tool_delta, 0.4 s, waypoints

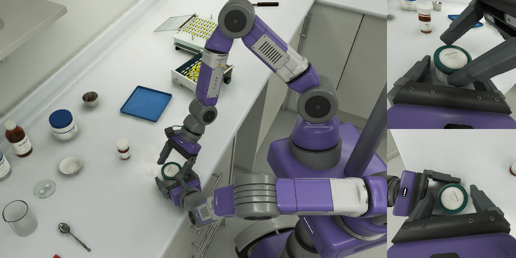R -82 1001 726, -47 77 -44, -68 0 73, 84. L -79 1040 728, -44 34 83, 88 0 47, 94. Camera 1061, -1 74 67, 100 1 0

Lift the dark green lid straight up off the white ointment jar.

R500500500500500500454 L500500500500500500460
